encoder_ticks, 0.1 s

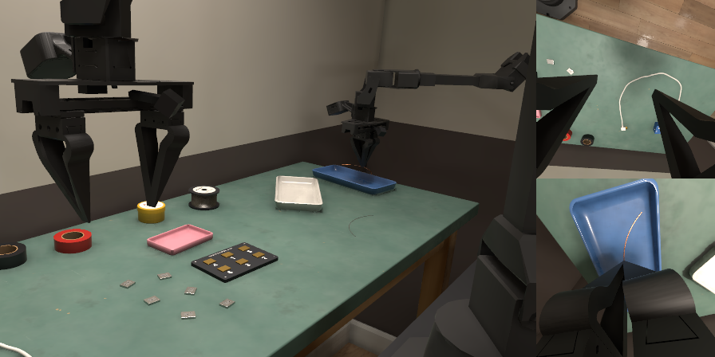R joints 33 52 40 0 87 39, 546 -159 60, 1 1 -100, 11 99 1, 0. L joints -37 1 94 -4 86 -36, 340 698 210, -6 5 -100, -1 100 5, 66. Camera -19 954 358, 58 -76 -28, -78 -62 5
2418,2645,2501,2052,3037,2489,0,1629,2062,3113,2000,3031,1636,66

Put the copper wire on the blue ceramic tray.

2418,2647,2501,2052,3041,2489,0,1629,2062,3113,2000,3031,1636,66
